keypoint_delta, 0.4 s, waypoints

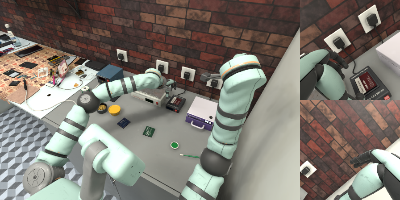R 265 316 457, 25 86 44, 42 -50 76, 81, tips 13 -10 103, 18 89 104, 3 90 105. L 115 597 688, 30 95 -2, -49 13 -86, 38, tips 12 -5 95, 12 -74 96, 5 -37 62. Camera 1488, -1 68 73, 100 1 0

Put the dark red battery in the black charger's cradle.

R500500500i500500500 L488484489496500495501499502t500501501i500500499m500500501
